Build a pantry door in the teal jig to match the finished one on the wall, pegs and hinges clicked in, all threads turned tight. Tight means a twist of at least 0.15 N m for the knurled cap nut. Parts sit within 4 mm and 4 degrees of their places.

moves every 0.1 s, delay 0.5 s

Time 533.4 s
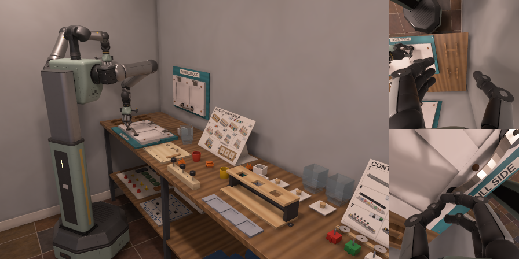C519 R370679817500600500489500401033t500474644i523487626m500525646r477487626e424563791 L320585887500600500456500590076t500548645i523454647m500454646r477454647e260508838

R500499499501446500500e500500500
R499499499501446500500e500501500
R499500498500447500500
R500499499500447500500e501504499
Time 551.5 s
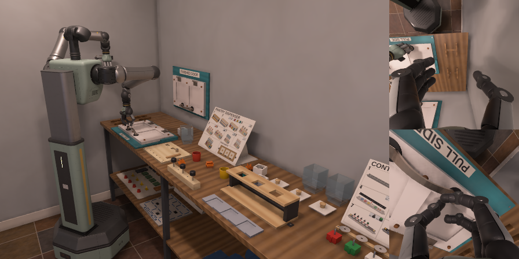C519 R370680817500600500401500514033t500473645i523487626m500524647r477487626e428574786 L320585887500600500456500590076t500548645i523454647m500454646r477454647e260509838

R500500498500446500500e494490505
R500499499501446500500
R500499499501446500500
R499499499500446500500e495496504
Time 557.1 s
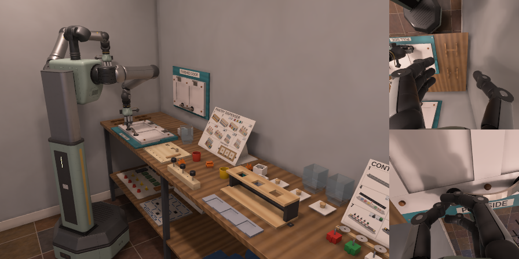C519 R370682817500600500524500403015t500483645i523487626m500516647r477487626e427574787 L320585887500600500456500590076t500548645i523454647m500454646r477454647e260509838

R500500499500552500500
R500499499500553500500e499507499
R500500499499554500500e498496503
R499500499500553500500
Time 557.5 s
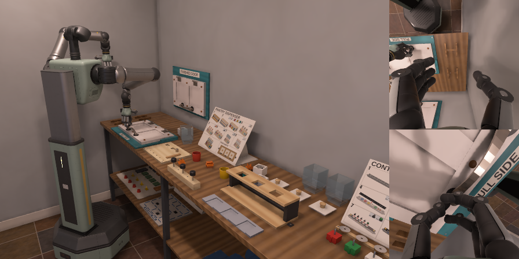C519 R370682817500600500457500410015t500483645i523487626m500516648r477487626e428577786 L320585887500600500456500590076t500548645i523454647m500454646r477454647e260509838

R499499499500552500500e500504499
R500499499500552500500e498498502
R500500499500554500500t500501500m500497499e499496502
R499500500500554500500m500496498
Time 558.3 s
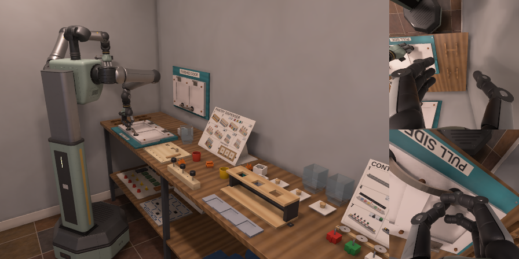C519 R370681817501600500415500553014t500484645i523487626m500516647r477487626e428579786 L320585887500600500456500590076t500548645i523454647m500454646r477454647e260509838

R500500499500541500500
R500500499500528500500
R500501499500515500500
hold
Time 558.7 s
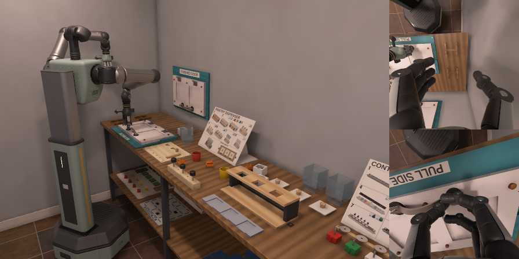C519 R370682817500600500478500598016t500482646i523487626m500515646r477487626e428580785 L320585887500600500456500590076t500548645i523454647m500454646r477454647e260509838

hold
Rt500492500m500508500
Rt500486500m500506499
Rt500486499m500506498
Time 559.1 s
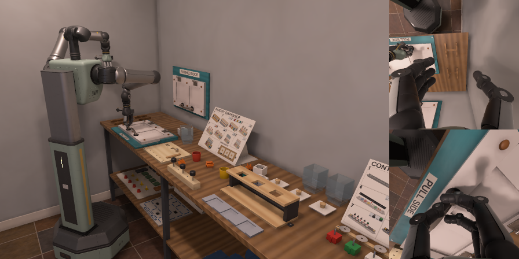C519 R370681817500600501529499596012t500483644i523487626m500513645r477487626e429582784 L320585887500600500456500590076t500548645i523454647m500454646r477454647e260509838

Rt500490500m500508500
R499499499t500499501m500507502
Rt500503501
Rt500504501m500502502
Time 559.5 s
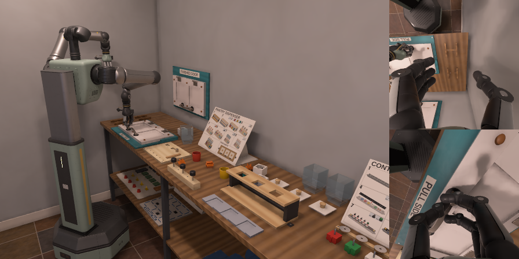C519 R370681817500600500533499594016t500481644i523487626m500515645r477487626e429582784 L320585887500600500456500590076t500548645i523454647m500454646r477454647e260509838

hold
hold
hold
hold
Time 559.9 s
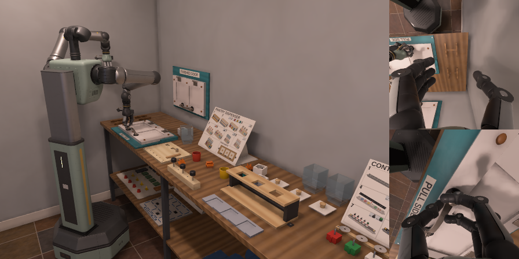C519 R370682817500600500533499594035t500471644i523487626m500524645r477487626e429582784 L320585887500600500456500590076t500548645i523454647m500454646r477454647e260509838

R500488499
R500478499e502478502
R499475498e500472504
R499478498e500480502
R500486499e502490499
Re499497501
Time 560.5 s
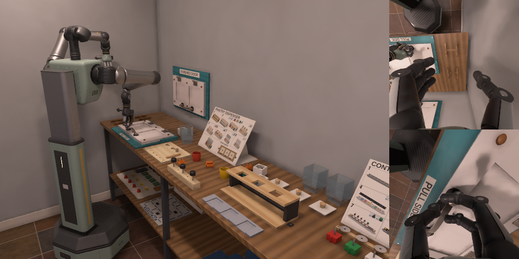C519 R370680817500600500533499594033t500474644i523487626m500525646r477487626e429581784 L320585887500600500456500590076t500548645i523454647m500454646r477454647e260509838

hold
hold
hold
hold
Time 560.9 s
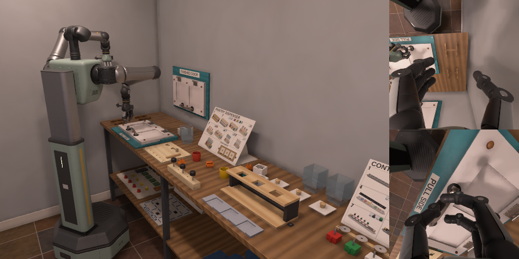C519 R370671817500600501533499594033t500474644i523487626m500525646r477487626e429573785 L320585887500600500456500590076t500548645i523454647m500454646r477454647e260509838

Rt500499500i500513510r500514511
Ri500519513r500518513
Rt500496500i500528516m500504500r500523514
Rt500492500i500528511m500508500r500526511
Rt500490500i500527507m500511500r500527507
Rt500488500i500518504m500512500r500521505
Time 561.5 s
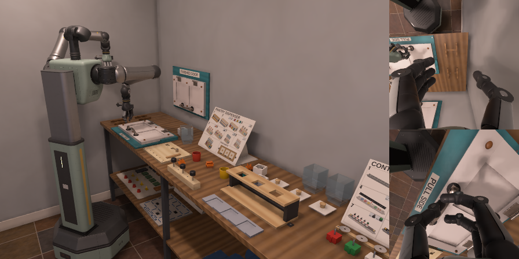C519 R370671817500600500533499594033t500474644i523487627m500525646r477487626e429572785 L320585887500600500456500590076t500548645i523454647m500454646r477454647e260509838

Rt500487500i500517502m500512500r500520502
Rt500487500i500516501m500512500r500518501
Rt500487500i500516500m500512500r500517500
Rt500487500i500515500m500512500r500515500
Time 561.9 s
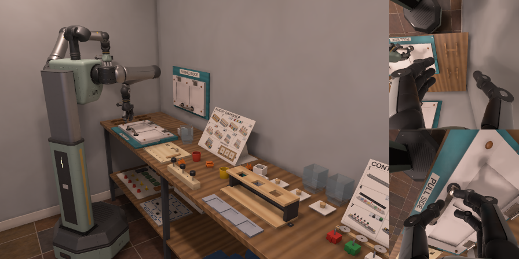C519 R370671817500600500533499594042t500470645i523516644m500529646r477513643e429572785 L320585887500600500456500590076t500548645i523454647m500454646r477454647e260509838

Rt500487500i500514500m500512500r500513500
Ri500506500m500506500r500505500
R506500491500495500500t500508500i500492500m500493500r500492500
R517500480500487500500t500515500i500488500m500488500r500487500
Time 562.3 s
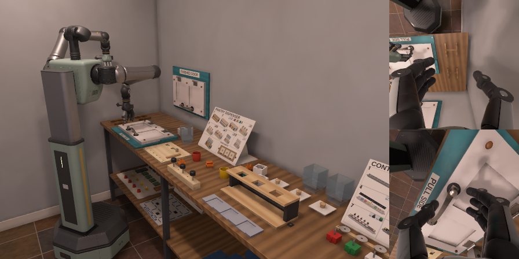C519 R370671817500600500533499594069t500456645i523537647m500543647r477537646e429572785 L320585887500600500456500590076t500548645i523454647m500454646r477454647e260509838

R528501470501480500500t500516500i500488500m500488500r500487500
R535502464501475500500i500490500m500490500r500489500
R537503460501473500500i500490500m500490500r500490500e529496450
R538502460501473500500t500503500i500489500m500489500r500489500e527494444
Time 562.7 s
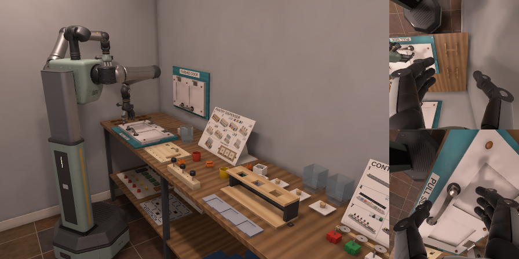C519 R370671817500600500533499594092t500445645i523550647m500554647r477550646e429572785 L320585887500600500456500590076t500548645i523454647m500454646r477454647e260509838

R537502461501473500500t500505500i500495500m500488500r500495500
R537502461500472500500t500508500i500495500m500489500r500495500
R537503460500472500500t500511500i500496500m500495500r500497500
R537502461501472500500t500501500i500499500m500499500r500499500
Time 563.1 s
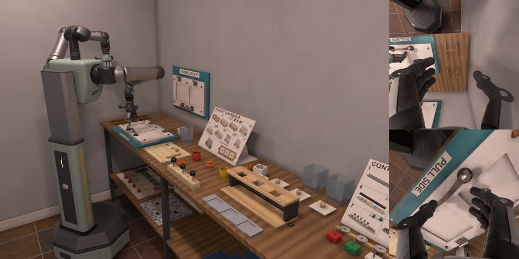C519 R381672806500600501506499600066t500458645i523538647m500542647r477537646e439572772 L320585887500600500456500590076t500548645i523454647m500454646r477454647e260509838

R538502460501472500500t500513497i500491498m500493498r500492499
R538502461501472499500t500502500i500498500m500498500r500499500
R537502461501471499500t500505500
R537502461500471500500t500512497i500495499m500494499r500495499
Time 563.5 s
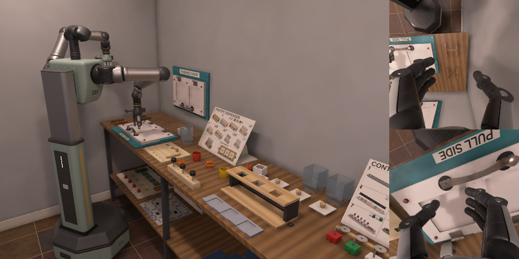C519 R400673787499600502461498592046t500464645i523529647m500528647r477528646e450571737 L320585887500600500456500590076t500548645i523454647m500454646r477454647e260509839

R538502461500472500500t500525490i500487496m500487496r500487496e479505446
R538502461500472500500t500501500i500501500m500499500r500500501e478506452
R537502461500471500500t500493502i500506501m500506501r500506501e478506458
R538502461500471499500t500487505
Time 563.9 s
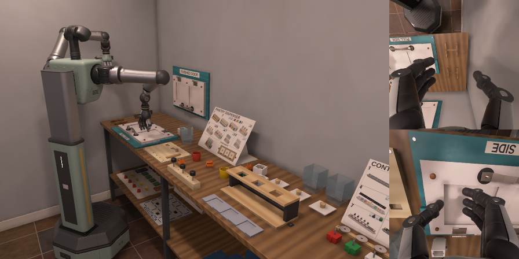C519 R417675769498600503427496568035t500472644i523523646m500524646r477523646e448572704 L320585887500600500456500590076t500548645i523454647m500454646r477454647e260509839

R538502461500472499500m500505501
R537502461500472500500
R537502462500471500500e488500485
R538502462500471500500
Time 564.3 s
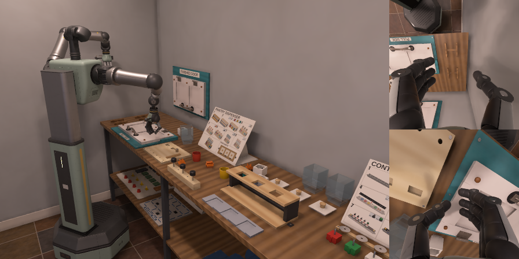C519 R434676752495600502405495532016t500484641i523518645m500518645r477518645e438574682 L320585887500600500456500590076t500548645i523454647m500454646r477454647e261509839

R537502462500472500500
R537503460500472499500
R533502465500475499500e501498500
R529501470499478499500
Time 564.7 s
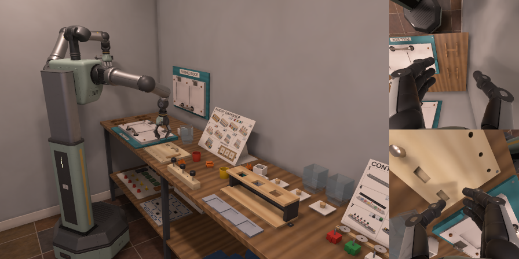C519 R448677737495600500400495496033t500474645i523525646m500525646r477525646e432574674 L320585887500600500456500590076t500548645i523454647m500454646r477454647e261509838

R519500480499485499500
R507499492500493500500
R500499499500498500500
hold
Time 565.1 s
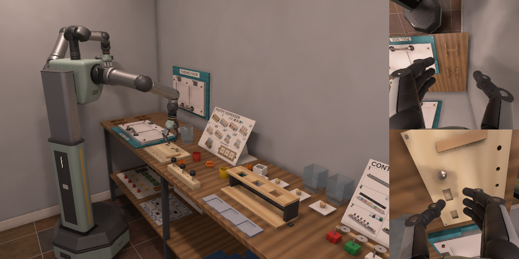C519 R465679720494600498411494455034t500474645i523525646m500525646r477525646e429572670 L320585887500600500456500590076t500548645i523454647m500454646r477454647e261509839

hold
hold
hold
R498499500
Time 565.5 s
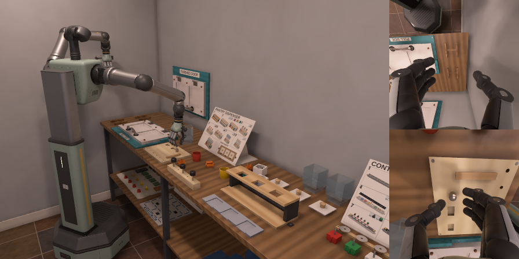C519 R474679711494600496423493436034t500474645i523525646m500525646r477525646e430571670 L320585887500600500456500590076t500548645i523454647m500454646r477454647e261509839

hold
hold
R498500501
R496506503
R495513505
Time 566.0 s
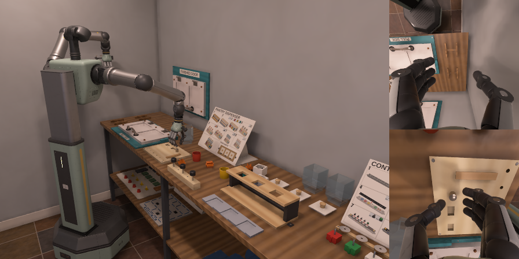C519 R474679711495600496423493436034t500474645i523525646m500525646r477525646e430571671 L320585887500600500456500590076t500548645i523454647m500454646r477454647e261509839

R495515504
R497514503
R498514501
R498512499
